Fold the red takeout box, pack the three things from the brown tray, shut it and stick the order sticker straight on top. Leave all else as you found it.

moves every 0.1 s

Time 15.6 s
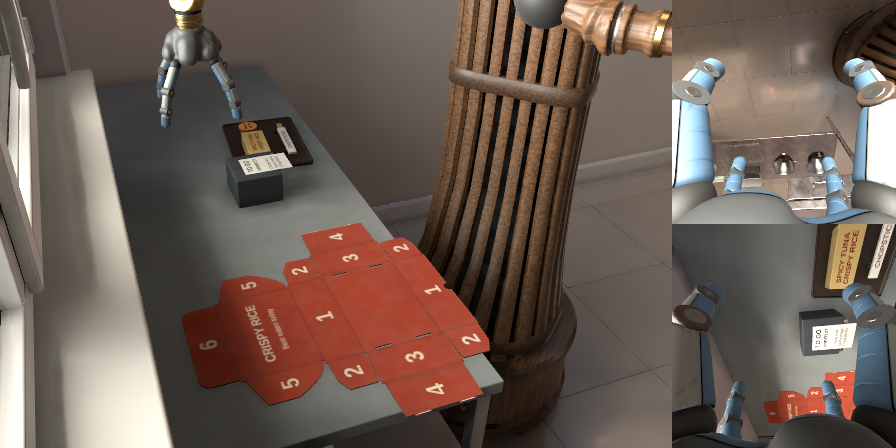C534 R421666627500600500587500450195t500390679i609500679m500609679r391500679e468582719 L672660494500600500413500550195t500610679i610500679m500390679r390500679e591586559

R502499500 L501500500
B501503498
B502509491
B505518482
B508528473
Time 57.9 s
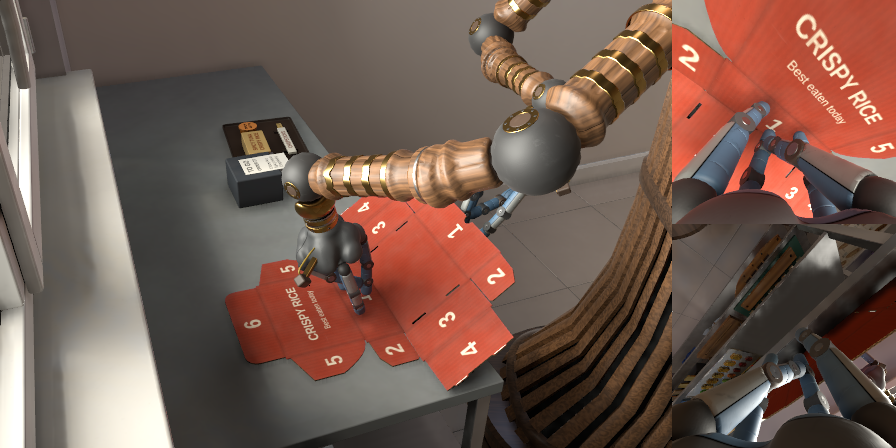C534 R575699553453584473421446470000t500528659i532505689m499536690r468504690e596643675 L506714515525596511410528467000t500474661i538494690m499465690r462497691e564604450

R522471495503502502500t500502499 L504497498i510502502r500506500
R513457487504503501500 L503485494499499500500i505502501r503505500e500488492
R506453481505503500500 L501472485500496501500i494500499r504500499
R500459477505502498500t500501499e506518451 L503470475500494501500i488499498r505495499
R492471474504501496500e505514453 L506482469501492501500i490499498r504495499
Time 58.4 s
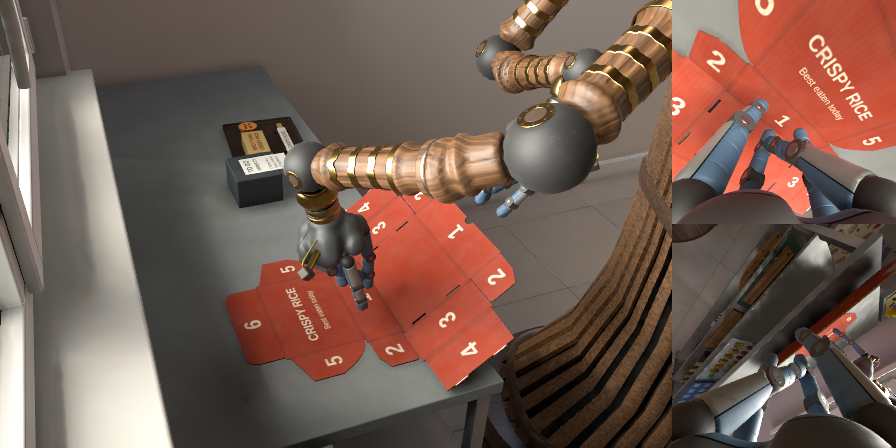C534 R581681547451585480421447470000t500529660i532505689m499537690r468504690e599652657 L506706510524596511411527463000t500474661i541496691m499465690r466501690e567598441

R484480473503500494500e504511455 L507491466501491502500
R478493472502500495500e499505462 L508495462501491502500i497500499
R473506470500500499500 L508495457502490501500r500499500
R471519471498500503500 L509494455502489501500i499500500
R472529475497500507500 L509494454502488502500e532497476
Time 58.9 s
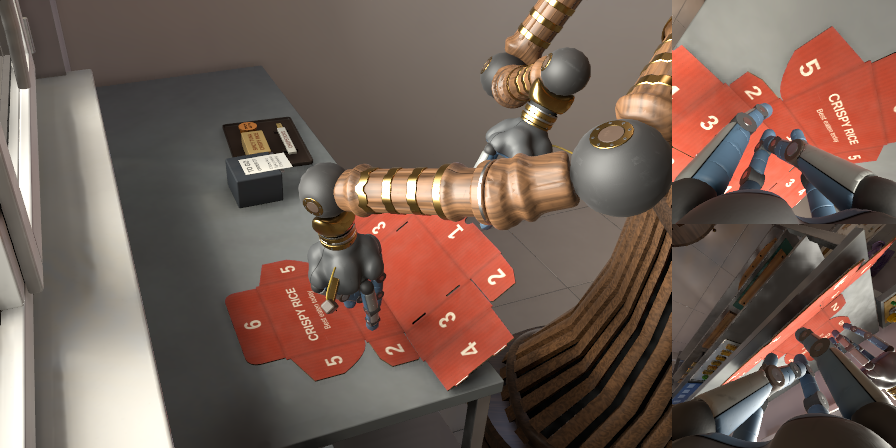C534 R568679530457589484417454469000t500529660i532505689m499537690r468504690e598654638 L510702486518597519419525447000t500474661i532495689m499465690r468497690e584596426

R475534478496500509500 L508493453502488502500e530497479
R477536480496499508500 L507493453503487501500e531499482
R482534485496499508500 L506493453504486500500e529501485
R487531491496499509500 L503493452504484500500e526502488
R493530496495499509500 L502494453505484500500e523503491
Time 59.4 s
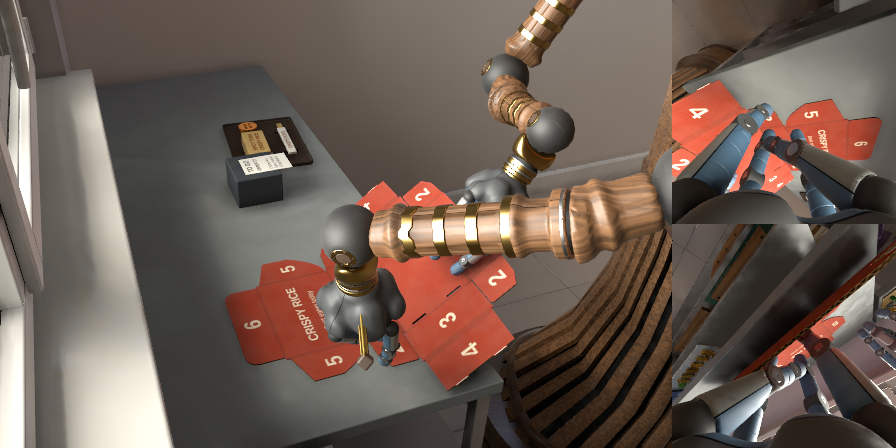C534 R556697520444580480425441471000t500529660i532505689m499537690r468504690e599655637 L513698459510595529436528428000t500474661i532495689m499465690r468496690e602595415

R497529499495500509500 L502493454505484499500e519503494
R499529500496500509500 L502494460504486499500e514503496
R499529501497499508500 L502496469503489499500e508503498
R500525501497499506500 L501497482502494500500e503503500
R500520501 L501498494501498500500e499501501
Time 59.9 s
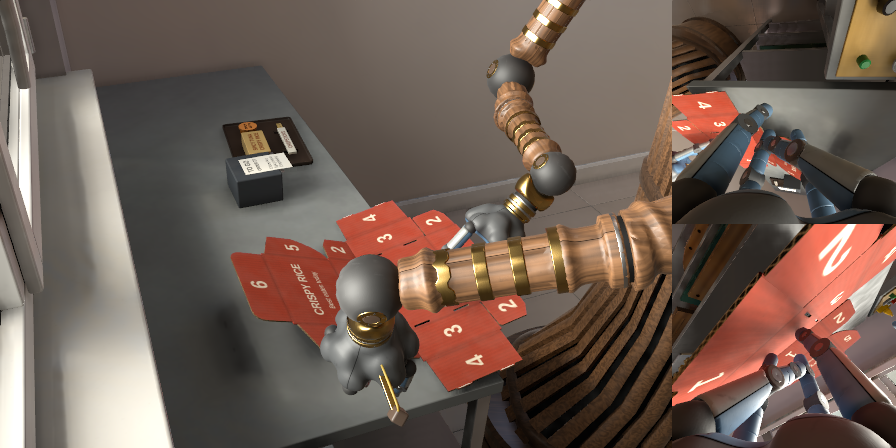C534 R554712519433570475435428475000t500529660i532505689m499537690r468504690e603656641 L513696440503593538454535418000t500474661i532495689m499465690r468496690e610596413

R501517501m500497500 L501499501
R500516502
R501511501m500495499r499499500
Rt500501499m500495499r498495500
Rr499494500
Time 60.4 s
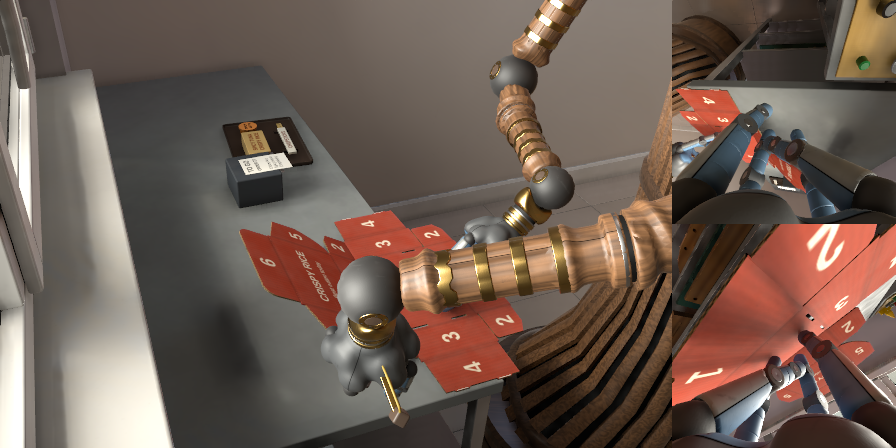C534 R554718519432568474436427476000t500528660i531511689m499537691r468512689e604657641 L513695440503592538454535418000t500474661i532495689m499465690r468496690e610596413

Rt500501499m500496499
R500505501t500500499i501493501r500492501
Ri501492501r501491501
Ri502491501r500489501 L498499502
Rt500498502i502490501m500497499r499488501 L488501506
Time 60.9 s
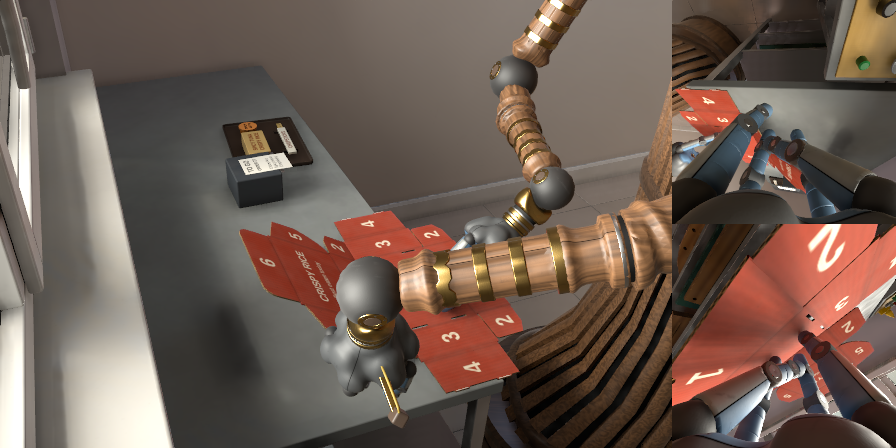C534 R554718519432568474436427476000t500527660i531512689m499536690r469512689e604657641 L513696440503592538454535418000t500474661i532495689m499465690r468496690e609596413

Rt500497503i502489501r499487501 L476503512500500499500
Ri502488501m500498499r499486501 L464504517
Ri502487501r497485501 L456504520500500499500e450502526
Ri502486501m500498500r499484500 L454505522500500499500e445500531
Ri502486500m500498500r499483500 L456505525500500499500
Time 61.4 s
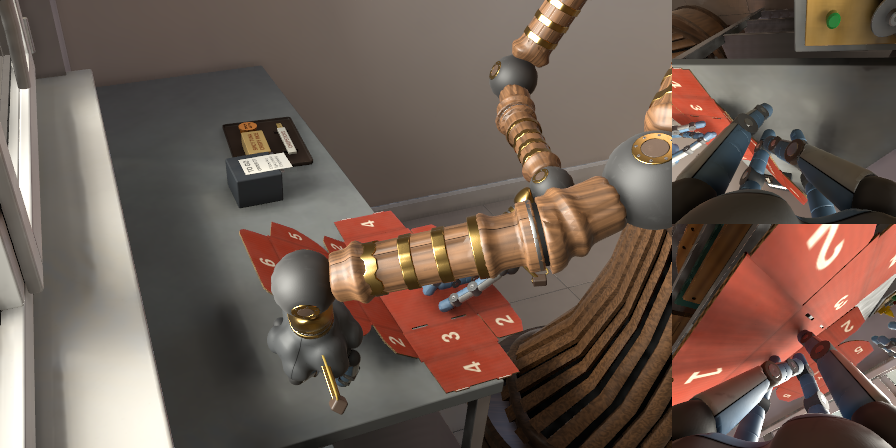C534 R554717519431568474436427476000t500525663i531510689m499534689r469510689e604657641 L492698449506592539455537419000t500474661i532495689m499465690r468496690e586598425

Ri502485500r498482500 L464504533
Rt500501500i502484500r498481500 L476503538499500500500
Ri501484500r498480500 L498499535499500500500e493501506
Ri499483500r499479500 L517493527500500498500e509498491
Rt500505496i502483501r498478500 L524483516502500495500e510495489
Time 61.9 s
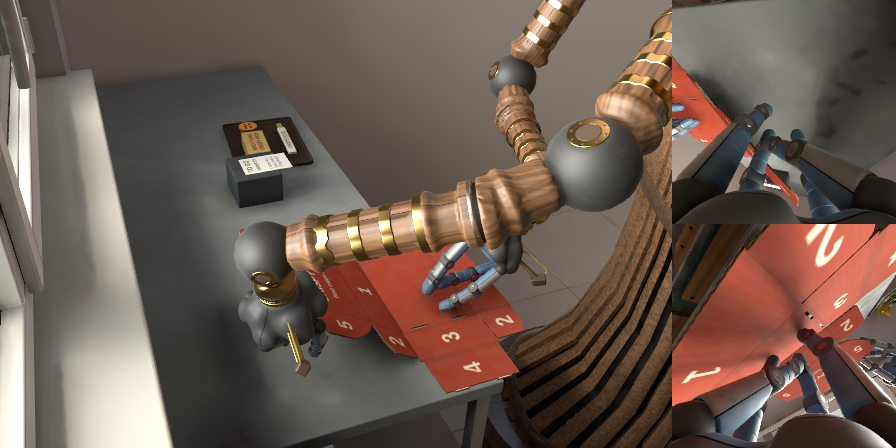C534 R553717519431567473437426476000t500525663i533508689m499534690r468508689e604657641 L485699466509592539456538419000t500474662i532495689m498466690r468496690e577599432

Rt500504497i501483501r498478500 L523475510504500493500e506492491
Ri500483500r499477500 L521473508504500491500
Rt500501499i501483500r499477500 L522475509504500491500
Rt500501499i502483500m500498500r500476499 L524478512503502492500
Rt500503497r499476499 L526481515503503493500
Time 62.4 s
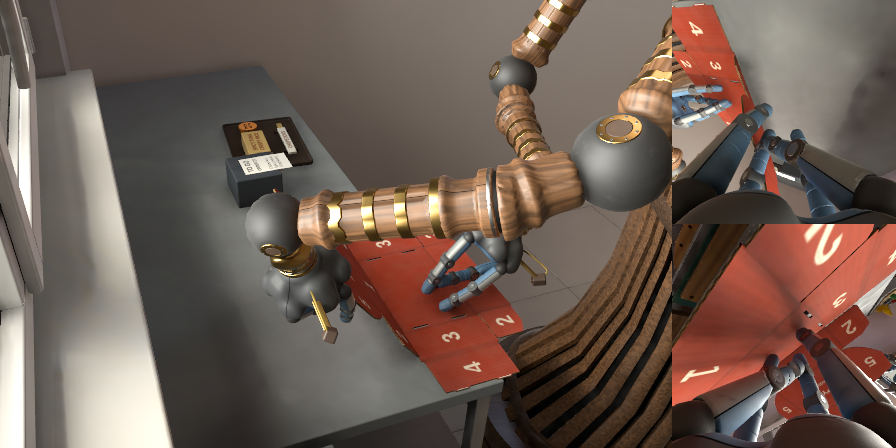C534 R553717519431567473437426476000t500526662i532506689m499535690r469506689e604657641 L497686472521587544461549422000t500474662i532495689m499466690r468496690e581594427

Ri501483500m500497500 L526486520503505494500e501497497
Rm500496499r499475499 L524491522502507496500e500497498
Rm500496499 L522495526501508499500e501500499
Rt500503498i501483500m500497499r499475499 L521499529501509502500e504503499
Rm500497499r499475499 L519503530501510504500e503505500
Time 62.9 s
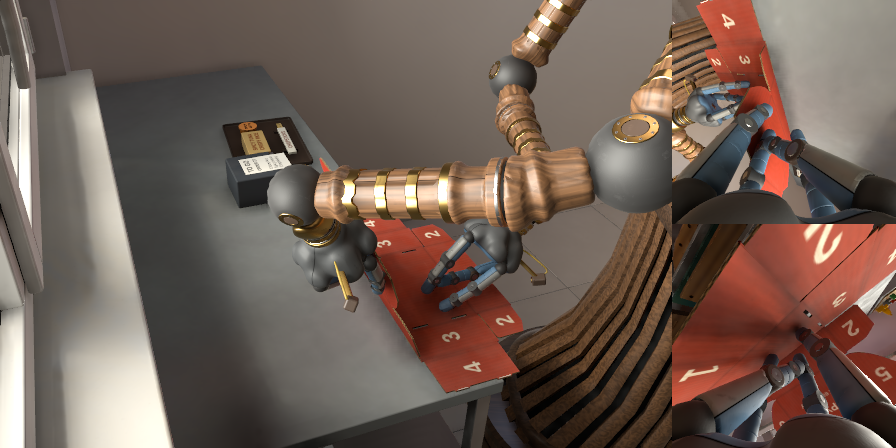C534 R553717519431567473437426476000t500527661i532505690m499535690r469505689e604657641 L509682483530585543455552428000t500474661i532495689m499466690r468496690e584593424

Rt500503497r498474499 L518504530500510505500e501505501
Rt500501499 L516504531500511506500e501505501
Rt500502498m500498500 L515505532500512508500e500504502
Rr498474499 L514505533499514510500m501503500
Rt500503497r498474499 L513504534498515512500
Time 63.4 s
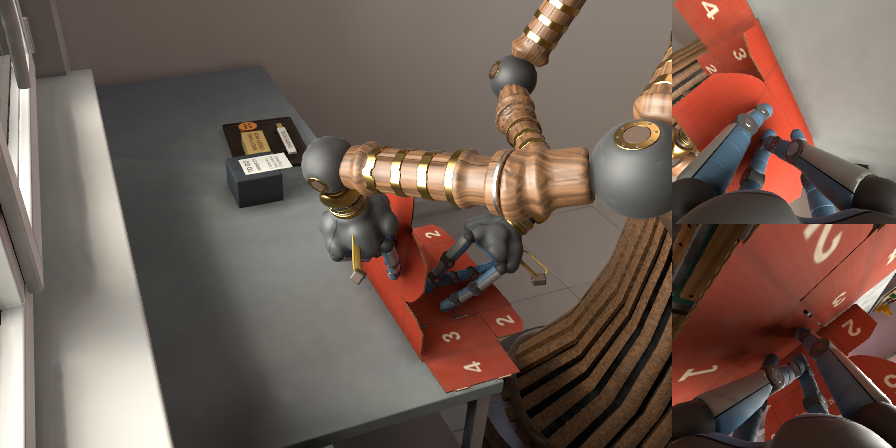C534 R553716519431567473438426476000t500527661i532505690m499536691r469505689e604657641 L519685502527590535432543441000t500474662i532495689m499466690r468496690e585595424

Rm500496499r497474499 L513505534498515512500
Rt500502498r497473499 L513506533497514511500t500499499e492500505
Rt500501499 L514508532496513509500t500499499e488498507
L514510531495511508500t500499499m500503499
Rt500501499 L512516528494509508500
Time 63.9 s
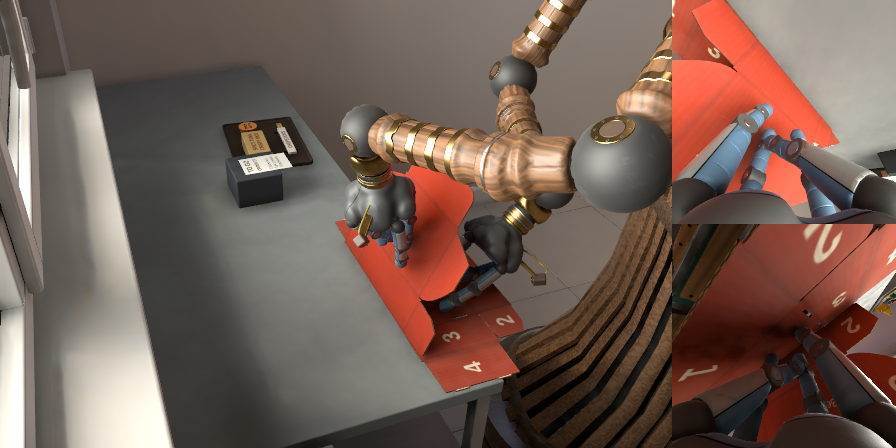C534 R553716519431567473438426476000t500527662i532505690m499535690r469504689e604657641 L525690519516596522412524460000t500475662i532495689m499467690r468496690e580595428

Rr496473499 L510521523493507507500m500503498
Rt500501499i501485500 L505522514494505505500
Rr496472499 L500521507495503504500m500503499
Rt500501499r495472499 L496518502497501503500m500503499
L494516499498500503500t500500499
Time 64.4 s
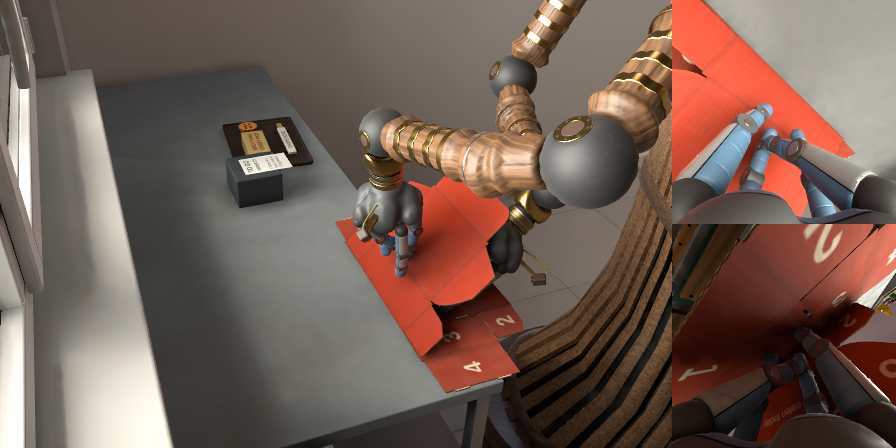C534 R553716519430567473438426476000t500526662i532505690m499535690r469504690e604657641 L526701525509599511407512466000t500474662i532495689m499470688r468496690e575599435

Rm500497499r494472499 L493515498498500503500
Rt500501499i502486500m500496499r493472499 L493514498498500502500m501501500
L494513497t500499499m500505499
Rt500501499m500497499 Lt500500501m500509498
Rt500501499 Lm499511498
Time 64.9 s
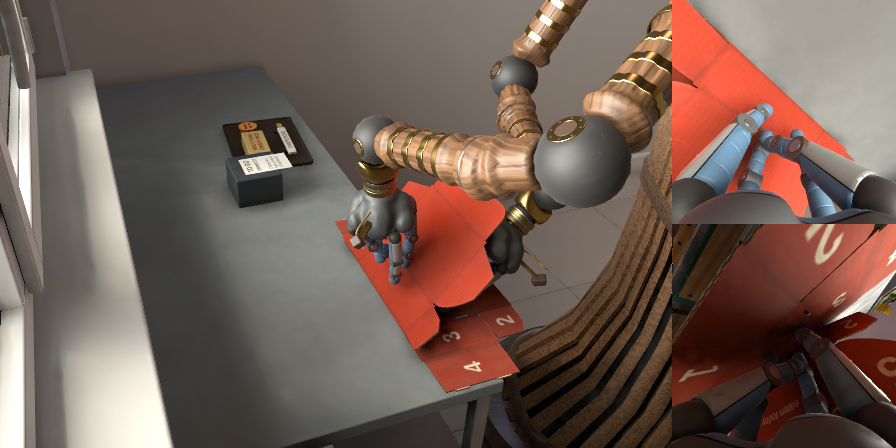C534 R553717519430566473438425476000t500526662i532505690m499532689r469505689e604657641 L524704525510599510407513466000t500474661i532495689m500461690r468496690e573600437

Rr493471499 L499509498498499504500t500497498m499513498
Rm501497499
Rr493470499 Lm499514497
Rm501499500 Lm499514498
Rt500501499i502486500 L499506498m499516497
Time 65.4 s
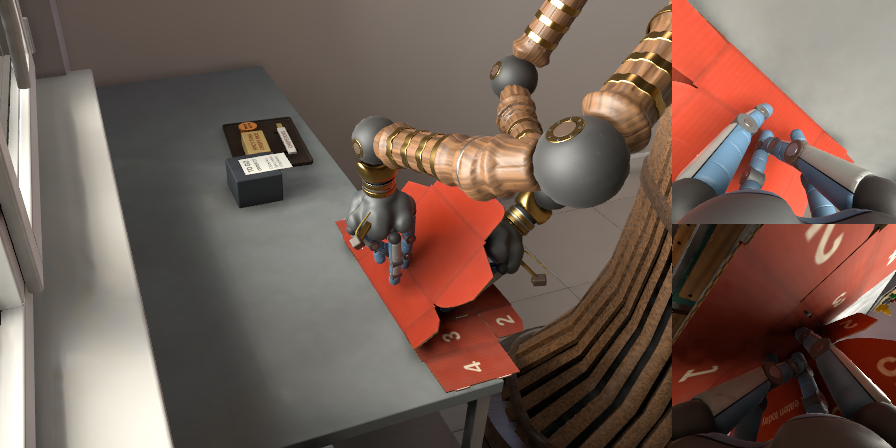C534 R553716519430566473438425476000t500525662i532505690m499532689r469504689e604657641 L524704525510599510407513466000t500472660i532495689m500461691r468496690e573600437

L501497497501499502500
Rr493470499 L504484495503498500500t500499499m499519496e509492487
Rt500501498 L505470490506496497500t500500499m500516496e513486481
Rt500500499m500500499r492470499 L504461485508494494500t500497497m500517495
R503510501501501496500t500501499m500501499r492470499 L496467474509490491500t500495495m500508497
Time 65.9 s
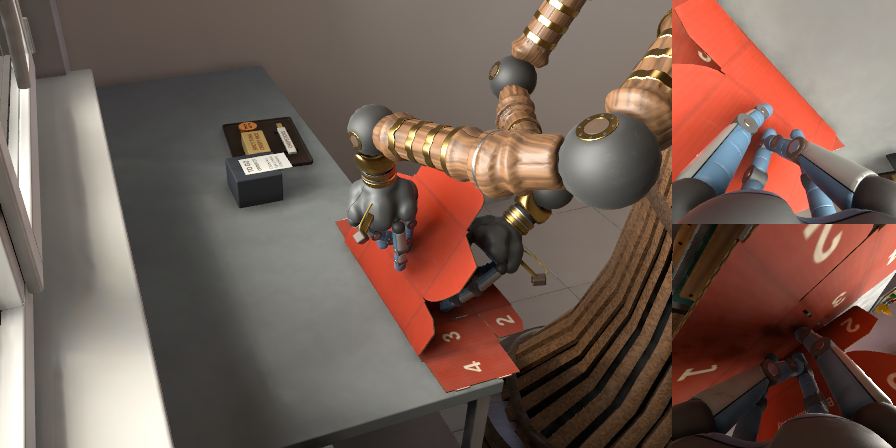C534 R553716519430567474438426476000t500525662i532504689m499533689r469504689e604657641 L525693521514597519410521462000t500475662i532495689m499467690r468496690e578596430

Rt500502498m500500499 L487478464509485489500t500497497m500501498
Ri502488500m500501500 L481486458506482487500t500496495m500498499
Rm500507502 L480490457504481485500t500496495m500499499e503498497
Rt500502499 L479492458503481485500t500498497m500494501e497498501
Rt500502499i501488500m500496500 L479492458501482486500t500501501m500493501e496497502
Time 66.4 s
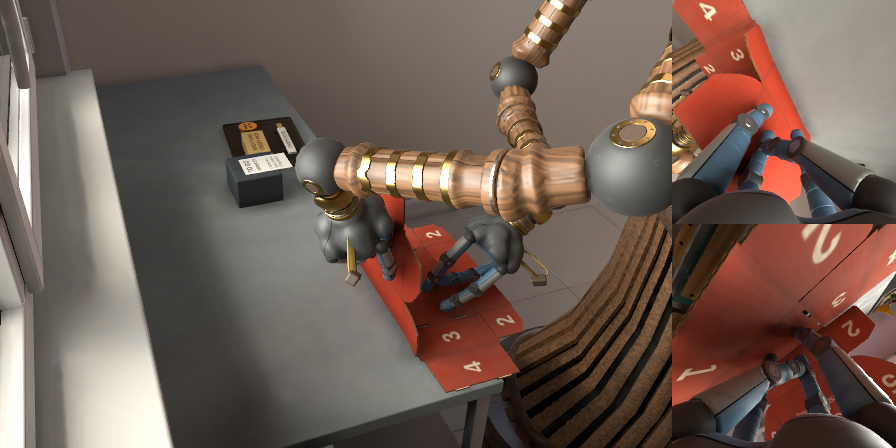C534 R553716518430567474438426476000t500527660i532504689m499539690r468503690e604657640 L515684497529588538438548437000t500471657i532495689m499463689r468496690e584595425

Rt500502498i500489500m500494499 L481493459500484489500m500501500e494496502
Rt500502499 L482492462500487493500t500499500m500502500e495495501
Ri499489500m500499500 L486493470500490495500m500502500e495496502
Rm500499500 L491495479499493496500m500503500e495497503
Rt500501499i500490500 L496498490t500500501m500502500e497498502
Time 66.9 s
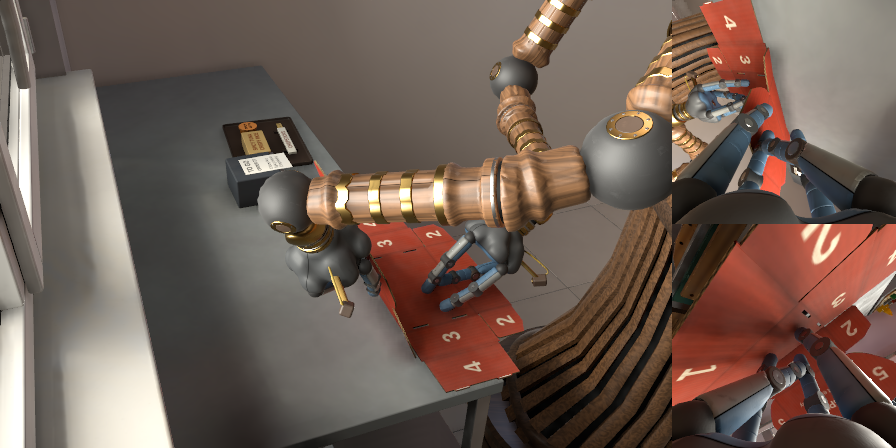C534 R553716518430567474438426476000t500529660i531504689m499537690r468503690e604657640 L507681480531584545458554427000t500471658i532495689m499463690r468496690e582593425

Ri501490501m500499500 Lt500499500
Lt500498498
Ri502490500 L500500501500500500500t500499500
Ri498490499m500497499
Ri503491500
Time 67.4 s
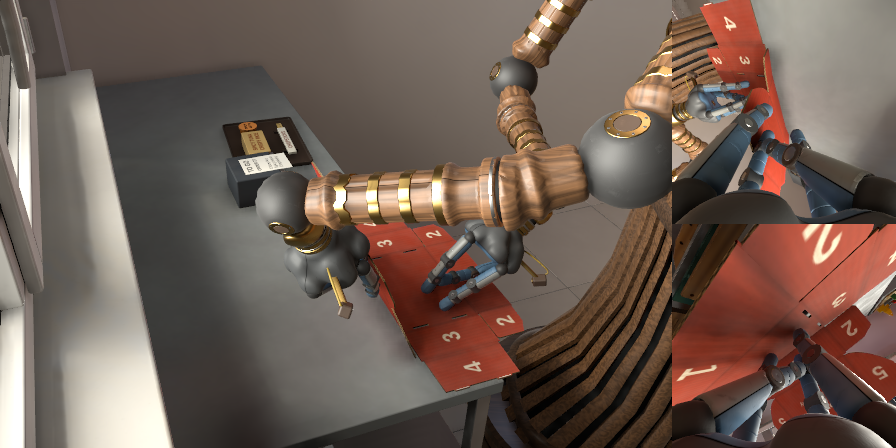C534 R553716518430567474438426476000t500529660i527504689m499537690r468504690e604657640 L507681480531584545459554427000t500470659i532495689m499463690r468496690e582593426

R503510502t500502499i506491501m500497500 L501499501m500502500
Ri508492501m500494499
Ri508492501m500498500 L501499502
Rt500499501i509492500m500495499 Lm500502500
Rt500501499i509493500m500496499
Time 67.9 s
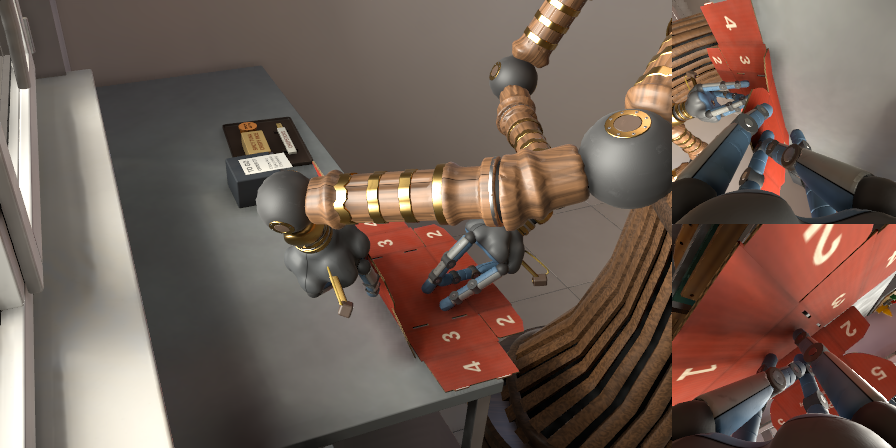C534 R554716518430567474438426475000t500528661i529504689m499537691r467504690e604657640 L507681480531584544459554427000t500470659i532495689m499461691r468496690e582592426

Ri510493500 Lm500503500
Rt500500499i506493500 Lm500504499
Rt500501499m500497499r493470499 Lm500506499
Ri505494501m500498499 L502500494m500506499
Rt500500499r492470499 L505501484m500504499
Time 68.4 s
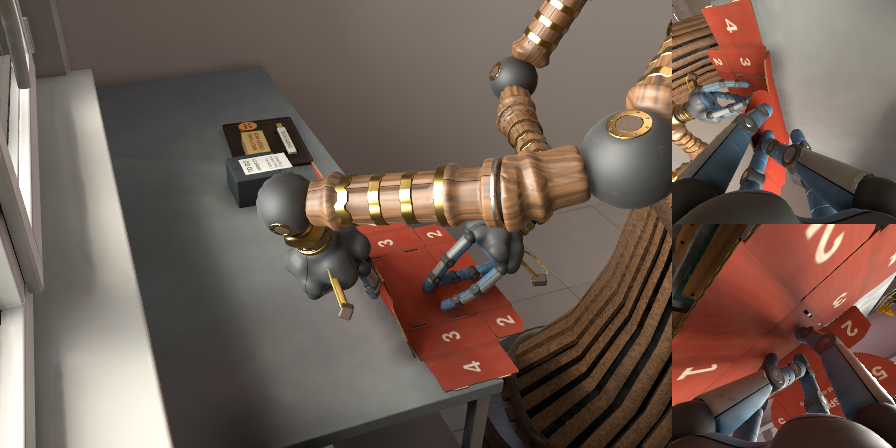C534 R553716519430567475438426475000t500528660i532504688m499536690r469504690e604657640 L507681478531584544459554427000t500471659i532495689m499462691r468496690e582593425

Rt500501499i506494502 L507503472t500500499m500505498
Ri504494502m500502501 L509504462e509498493
R502502501t500503497i505494502r491470499 L513508459500499501500m500501499e515499490
R501489502t500501499i504494502e494497502 L516513463501499503500t500502502m500503500e521505489
R496485504507493496500t500501499i501497501m500497500e479489503 L520523476503498508500t500503503e532516489
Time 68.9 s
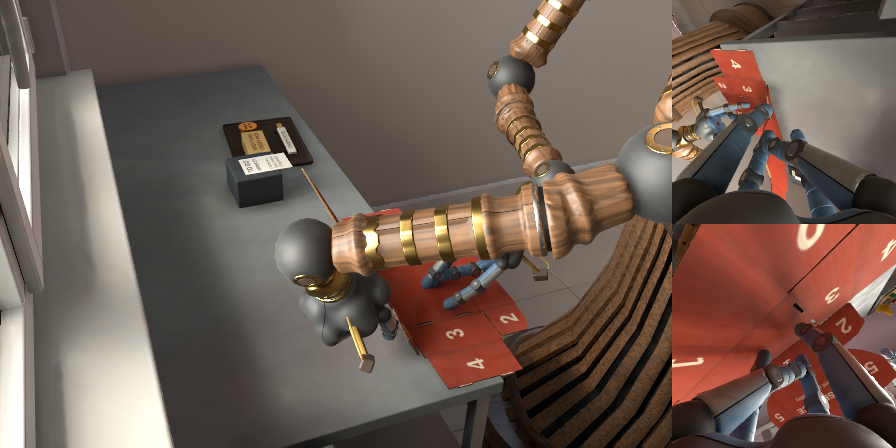C534 R553713519432569475437427473000t500529659i536499690m499539691r465486690e603657640 L513687458528584547458554427000t500472660i532495689m499464690r468496690e591593420

R490489507519481495500t500499501i497505500m500496499e460477501 L523533492504497512500t500502502e545526489
R485493509527473495500t500501499i496506500m500494499r497496500e447467499 L525539504505496515500t500499500m500502500e551533493
R484495509528470495500t500501499i497505500m500494499r504518501e444460496 L524540508506496515500m500503499e553536498
R483495509527468495500t500501499m500496499r507525501e445456494 L518536514505496513500e542534505
R484495509526466494500m500495499r506521500e448452493 L509530523504497511500t500498498e527530510
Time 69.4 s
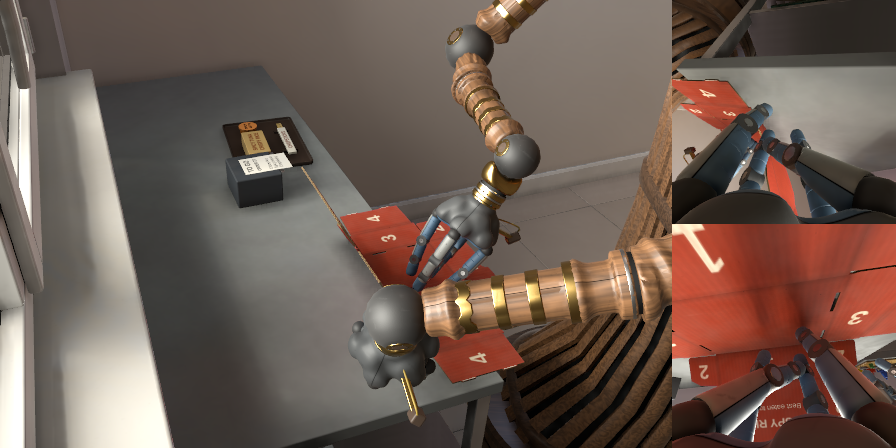C534 R545711524450584481464460416000t500528660i532505690m499536690r466495690e577639640 L523708462503583556450550429000t500472660i532495689m499464690r468496690e618610417

R483495509524465493500r503512500e452450492 L499519526502498507500m500502500e510521510
R483496510522464492500e457450491 L494508524e495511508
R483496510520463492500e463451490 L494502517m500502500e491504505
R483496509519462491500 L498500507m500503499
R484495508516463491500t500501499m500496499 L501499501t500499499m500504499
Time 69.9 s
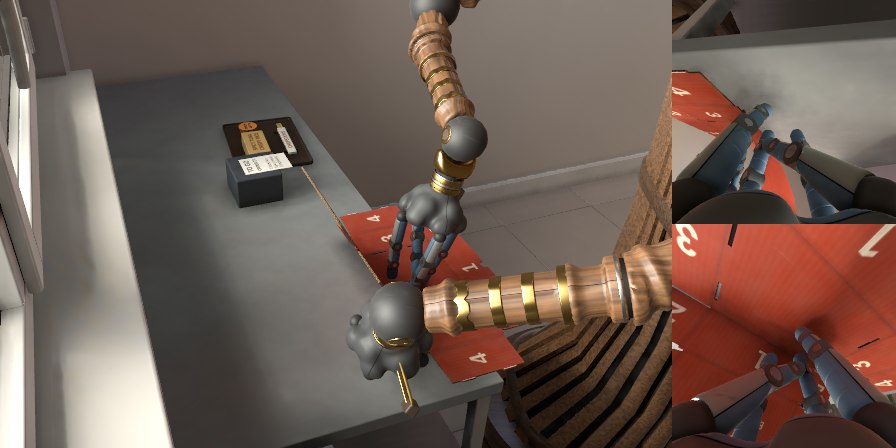C534 R537710529470595489521495402000t500528660i532505690m499536691r468503690e555613636 L521712471499582557449548429000t500472660i532495689m499463691r468496690e619616420

R486495508513465491500
R486496508511466491500e485468486 Lm500501499
R486497508509467491500t500500499m500497499e486467483
R486497508508468491500e490475484
R489498507506471491500t500502499m500498499e495488486 Lm500499500
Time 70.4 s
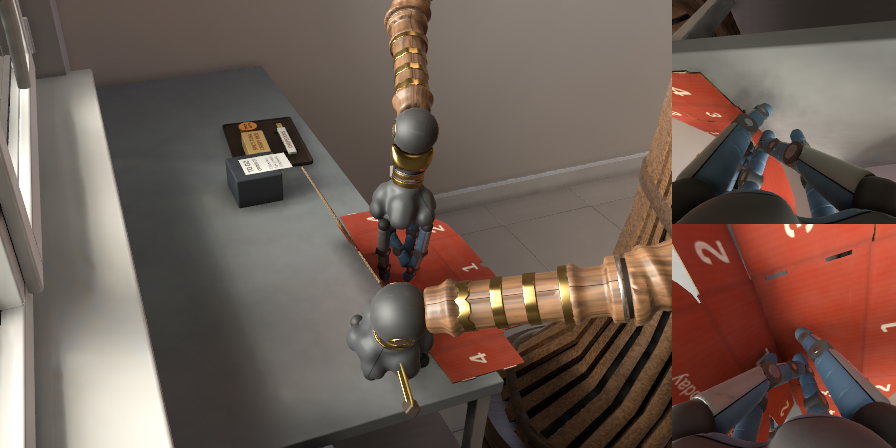C534 R529709533491600497577504436000t500527660i532505690m499535690r468503690e547595630 L521712470499582557449548429000t500471659i532495689m499464689r468496690e619616420

R491500505504475492500t500503498e498494487 Lt500499499m500500501
R495506503503484495500t500502498 Lm500501501
R498513503t500500499m500497500 Lm500501500
R500517502500499500500 Lm500504499
R501516501t500502498 Lm500504499
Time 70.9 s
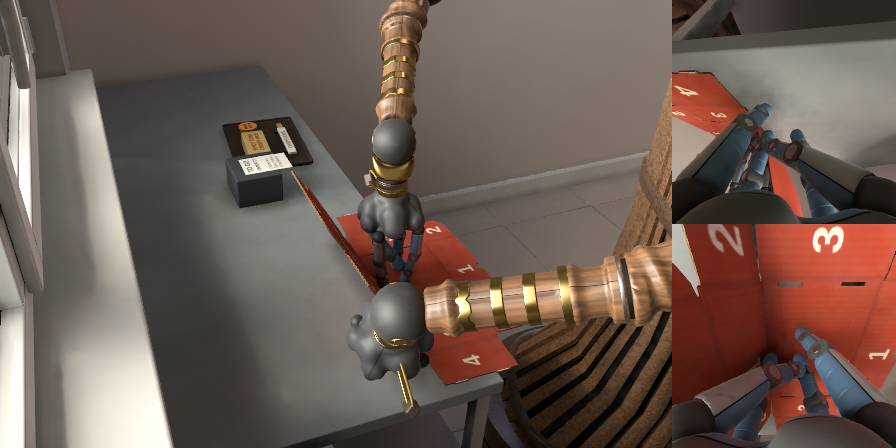C534 R527714534501600500590499457000t500528660i532505690m500536690r469503690e547596625 L521712470499582557449548429000t500471659i532495689m499463690r468496690e619616420

R501510501t500502498m500498499 Lm500502500
R501510502m499497499 Lm500502500
Ri500501499
Rm499495499r499500500 Lm500504499
Ri501501500m499494499 Lm500505499
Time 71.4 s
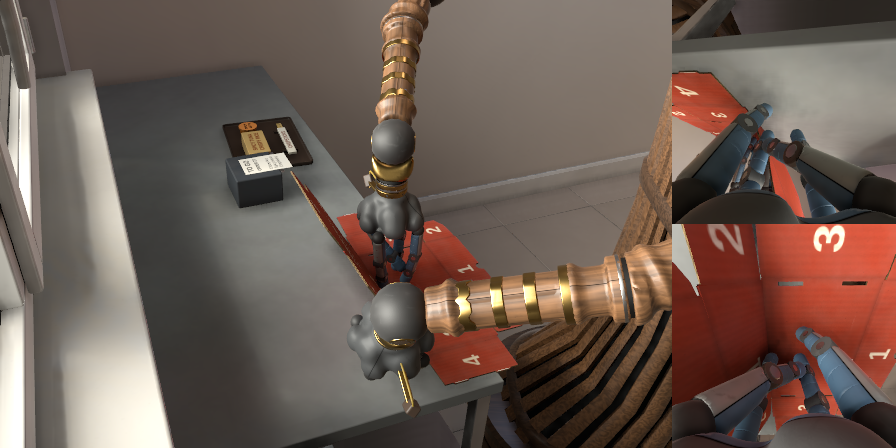C534 R527714534501600500590499457000t500529659i533505690m500536690r469503690e548597625 L521712470499582557449548429000t500471660i532495689m499463690r468496690e619616420

Ri499501500
Rm498495499r498500500 L504499503
L514499507
Rm498494499 L523499511500499501500
Ri499501499 L529498513500496504500m501505499e537505496
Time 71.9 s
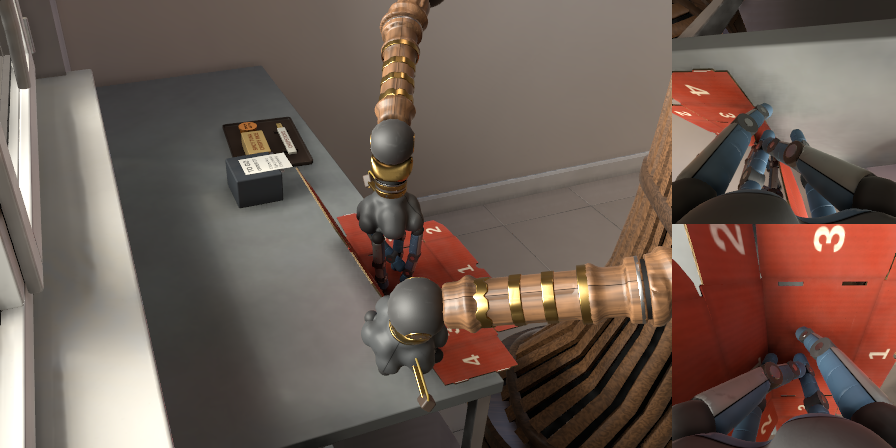C534 R527714534501600500590499457000t500528659i533505690m500536690r468503689e548597625 L526712473498582557449548429000t500471660i532495689m498464690r468496690e625617419

Ri498501499m498493499r499500500 L530498514499492504500m501506499e543504496
Rm498492498r499500500 L528499516496488501500t500499499e538501496
Rt500501499i497502499m498492498r500499500 L523500518494483496500m501504499
Ri496502499m498492498 L519500519494478492500t500500499m501503499
Ri496503499m498491498 L515501518496475489500
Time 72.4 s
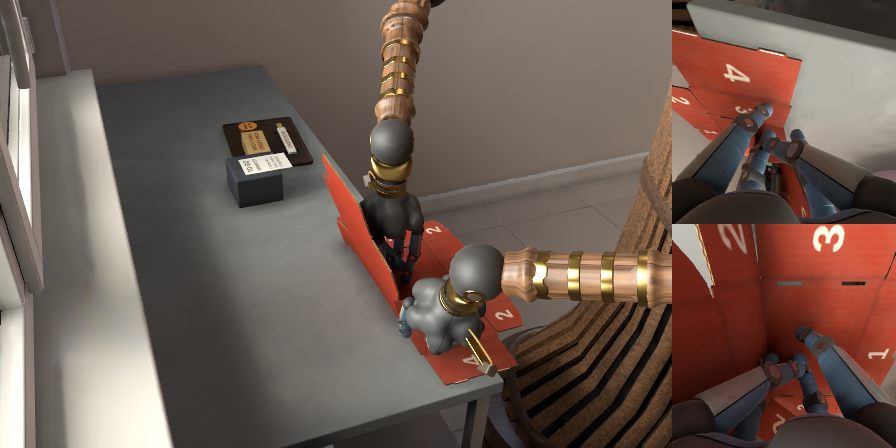C534 R527714534502600500590498457000t500528660i533504689m499535690r469504689e548597625 L541712482485588546477542412000t500472660i532495689m499465690r468496690e644617417

L512502517497473487500t500501500m500502499
Rt500501499i495503499m498490497 L510501516498472485500t500502502m500501499
L509501516499472486500t500502502
Rt500500499r500499501 L507501517499471487500t500502502m500501499
Ri496502499m500496498 L505500517499471488500m500504499e496510508
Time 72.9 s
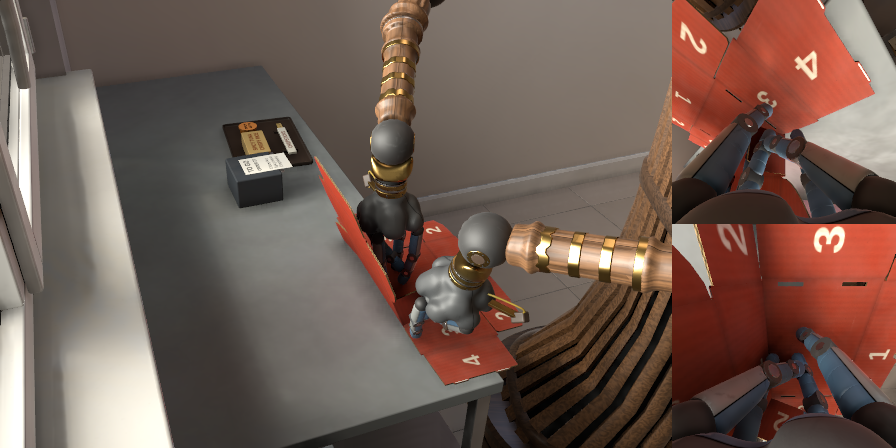C534 R526714534501600500590499457000t500527660i533505690m498532689r470505689e548597625 L545713490486592535537538415000t500475662i532495689m499467689r468496690e648624422

Rm500502499r497497501 L503500518499471489500e493507506
Rt500499500m501504500 L502500518499470491500e491505504
Rt500499500i495502499m500508501r496496501 L500500518499469493500m500501501e491505503
Rt500500499m500501500r496496501 L499499517499470494500e486501500
Rt500502499m500500501r495495501 L498498516499472495500t500499500m500503500e482497498
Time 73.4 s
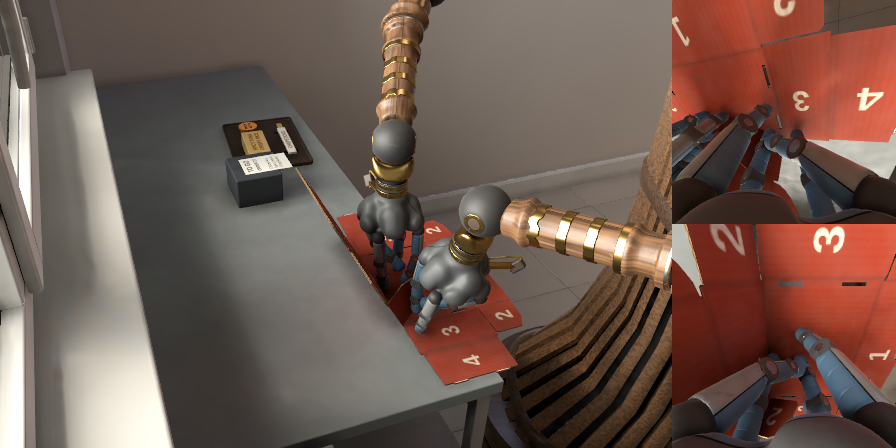C534 R527714534500600500590500457000t500527659i532505690m499537689r470505689e548597625 L546713499482595524582528450000t500476663i532495689m499468690r468496690e643627424

Rm500500501 L498498513500477497500m500501500e484496498
Rm500499500 L499499510501484498500t500499499m501500500e489498499
Rt500499501m500497500r495495501 L500500505500492499500t500497497m501500500e494500500
Rt500501500m500496500 Lt500498498e497500500
Rm500495500r495495502 Lm500501499
